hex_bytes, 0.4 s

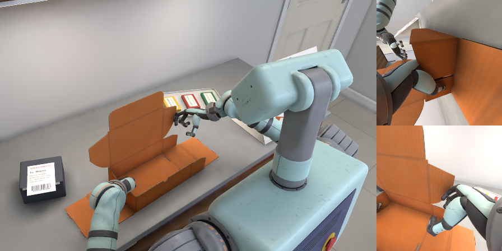R 51 739 866, -51 74 -44, -66 0 75, 31, tips 13 10 91, 13 70 92, 6 37 63. L -134 837 687, -46 69 55, -76 0 -65, 0, tips 9 -32 103, 17 -41 105, 2 -42 105. Base. Camera 1669, 7 63 77, 99 -10 0

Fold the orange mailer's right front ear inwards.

52A6437FC8418017AF9CF8008008008008008008008008008007FF803800800800FE4800800800800800800800800800800800800
